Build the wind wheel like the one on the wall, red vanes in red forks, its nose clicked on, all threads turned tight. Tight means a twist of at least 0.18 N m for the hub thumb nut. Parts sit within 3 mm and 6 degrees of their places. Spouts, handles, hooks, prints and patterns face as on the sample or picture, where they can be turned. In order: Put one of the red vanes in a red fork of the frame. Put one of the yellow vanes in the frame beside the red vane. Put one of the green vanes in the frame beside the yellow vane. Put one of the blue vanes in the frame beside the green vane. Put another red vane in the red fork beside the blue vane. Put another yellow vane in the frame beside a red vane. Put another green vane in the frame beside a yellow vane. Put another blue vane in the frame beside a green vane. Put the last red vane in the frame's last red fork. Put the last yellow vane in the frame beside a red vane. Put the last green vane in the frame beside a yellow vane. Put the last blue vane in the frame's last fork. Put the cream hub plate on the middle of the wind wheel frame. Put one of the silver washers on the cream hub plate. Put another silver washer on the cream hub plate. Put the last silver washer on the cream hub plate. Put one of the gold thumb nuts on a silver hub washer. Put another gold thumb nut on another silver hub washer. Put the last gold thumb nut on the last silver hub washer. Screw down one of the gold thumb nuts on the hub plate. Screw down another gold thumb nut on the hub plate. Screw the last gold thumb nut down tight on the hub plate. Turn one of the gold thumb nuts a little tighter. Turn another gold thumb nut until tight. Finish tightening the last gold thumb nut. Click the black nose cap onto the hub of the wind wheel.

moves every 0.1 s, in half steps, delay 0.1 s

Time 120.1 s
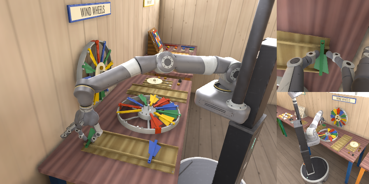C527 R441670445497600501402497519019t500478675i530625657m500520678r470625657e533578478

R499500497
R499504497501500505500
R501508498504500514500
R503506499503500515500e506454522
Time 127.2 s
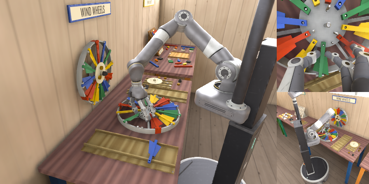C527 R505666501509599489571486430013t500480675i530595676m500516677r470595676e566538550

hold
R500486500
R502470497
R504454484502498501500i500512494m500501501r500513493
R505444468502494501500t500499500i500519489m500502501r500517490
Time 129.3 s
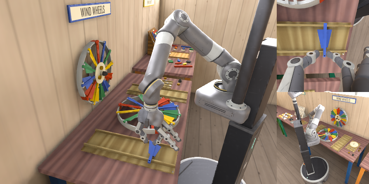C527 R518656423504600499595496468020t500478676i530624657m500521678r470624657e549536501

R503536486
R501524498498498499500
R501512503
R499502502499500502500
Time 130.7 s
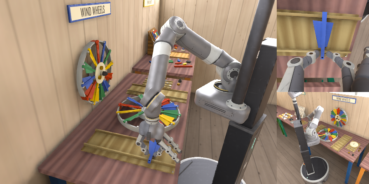C527 R519667418503600499595497470020t500478676i530624657m500521678r470624657e544542496

R502512501
R500506507
R503500511
R505498512
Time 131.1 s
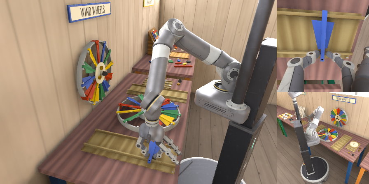C527 R519670419503600499595497470020t500478676i530624657m500521678r470624657e543544496

R504500509
R499500502
R498500496501500498500
R498504496498500492500
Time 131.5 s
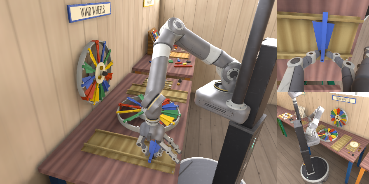C527 R519670420503600499595497470020t500478676i530624657m500521678r470624657e543544497

R497508498495500488500
R497508501495500488500
R500506500497500489500
R500504500
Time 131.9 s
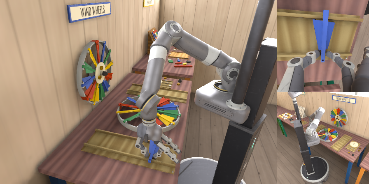C527 R519671420510599497595489470020t500478676i530624657m500521678r470624657e541548499

hold
hold
Rt500505500m500496500
hold
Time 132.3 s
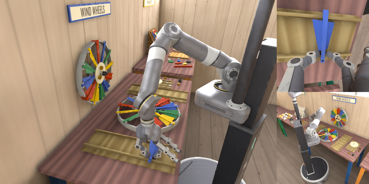C527 R519672420513599496594486470018t500478676i530624657m500520678r470624657e540549500

Rt500505500m500495500
Rt500505500m500495500
Rt500501500m500499500
Rt500507497i500497503m500490496r500497502
Rt500514493i500493506m500479490r500493506
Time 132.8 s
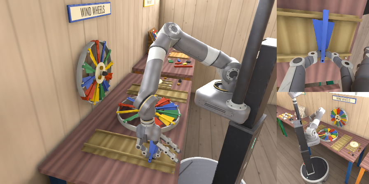C527 R519671420513599496595487470011t500482676i530624657m500517679r470624657e540549500

Rt500520490i500493506m500470484r500492506
Rt500514494i500492506m500479490r500492506
Rt500508497i500492506m500486495r500492506
Ri500492506r500492505
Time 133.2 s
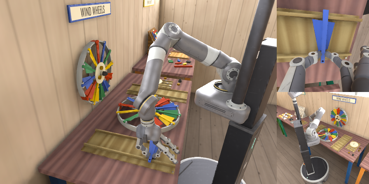C527 R519672420513599496595486470008t500484675i530617663m500515677r470616663e540549500

R500498500i500492505r500492505
R500494500i500492505r500492505
R500484500i500492505r500492504
R501472503500504500500i500492505r500493504
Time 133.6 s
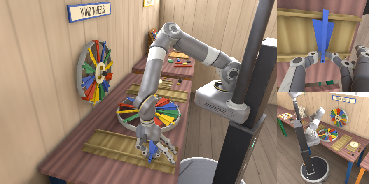C527 R519671420513599496595486470009t500484675i530607670m500516678r470607669e540549500

R501458514503516499500i500493504r500493504
R499448530504532500500
R498440543505550503500t500510496m500484493r500494503
R498438556508564502500t500512495m500480491r500496502
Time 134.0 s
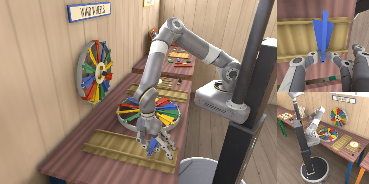C527 R519662423512599496590487458009t500484675i530599675m500516678r470598674e544542503

R497448561510572503500t500514494i500499500m500477490
R496462563510574503500t500516493m500474488
R496480563508574502500t500519491i500498500m500471485
R496492563505574503500t500521490i500497501m500469483e536466521
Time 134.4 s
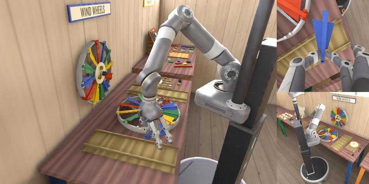C527 R518651436507600497556494417008t500484675i530597675m500515677r470595676e556528509

R496498563505574503500e534470517
R496500563505574503500e536468509
R497500561504572505500m500469484e538468506
R496500563503574506500e539470504
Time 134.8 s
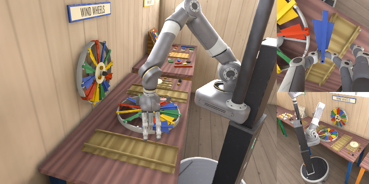C527 R517650450503600498501498400007t500484675i530595676m500515677r470595676e564521512

R498500564501574505500
R499498562501574505500
R497498561501574505500
R496500563499574506500
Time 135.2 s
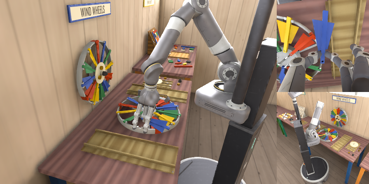C527 R517650464497600499446498416007t500484675i530595676m500515677r470595676e573514513

R498500564497574505500
R498500564497574505500
R497500561496574507500
R497502561496574507500
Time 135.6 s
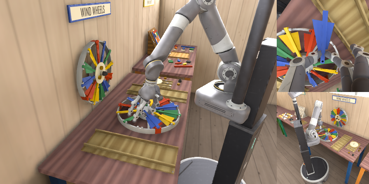C527 R516650478493600500409493459007t500484675i530595676m500515677r470595676e580510512

R497512561494572506500
R498524556494566506500
R498536543496550507500
R498540527497532505500
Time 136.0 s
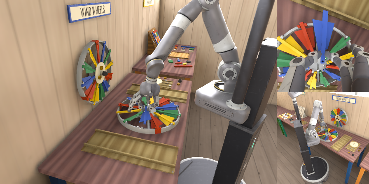C527 R515653491488599501402488513007t500484675i530595676m500515677r470595676e583508511

R500534512499516502500
R501524505
R502512501t500518491m500472486
Rt500513494i500498501m500480491r500498501
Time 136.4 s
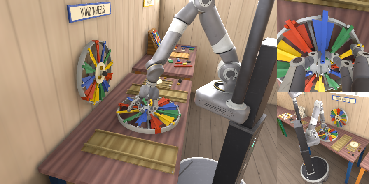C527 R515661495487599502405487529007t500484675i530595676m500515677r470595676e578511511

Rt500508497i500497501m500487495r500497501
Ri500499501r500499501
hold
R500500500i500501500r500501500
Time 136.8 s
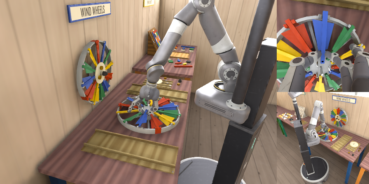C527 R515661495486599502405486529008t500483675i530593677m500515677r470593677e578511510

hold
hold
R500504500496500502500
R500508500494502503500
R499512502492502502500
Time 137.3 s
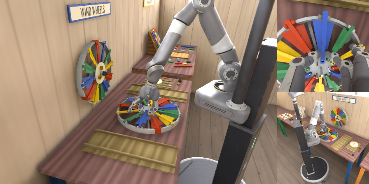C527 R515662495485599500405486529009t500483675i530594677m500515677r470594677e577511511

R500514500492500502500
R500516500495498501500
R502516501497500501500
R500512500
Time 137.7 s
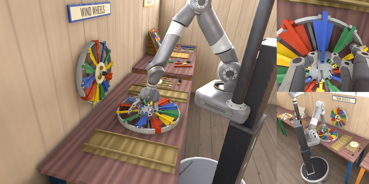C527 R515665495484599496405486530009t500483675i530594677m500515677r470594677e576513514

R500508500
hold
Rt500511495i500501499m500483492r500501499
Rt500514494m500479491
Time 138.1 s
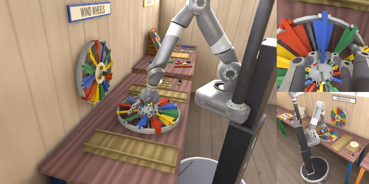C527 R515667495484599496406486530008t500483675i530594677m500515677r470594677e574514514

Rt500515494m500478490
Rt500511496m500483493
Rt500504499m500494498
Rt500499500i500499500m500501500
Rt500498500m500502500
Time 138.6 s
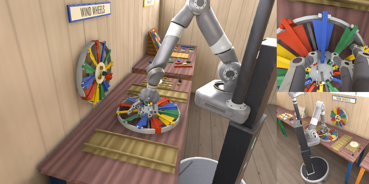C527 R515667495484599496406486530009t500483676i530594676m500516678r470595676e574514514

Rt500496500m500503500
hold
hold
Rr500499501
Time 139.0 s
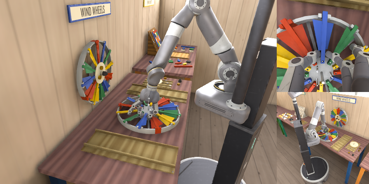C527 R515667495484599496406486530016t500480676i530593676m500519678r470595676e574514514

hold
R502498501
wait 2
R499500502
hold
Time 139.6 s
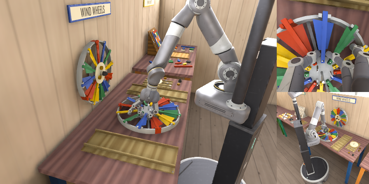C527 R515666495484599496406486530017t500479676i530593676m500519678r470594677e574513514

R500500500
R501498498t500496500i500504499m500503500r500504498
R500486500t500491500i500517491m500508500r500514493
R501470503i500518490r500524485
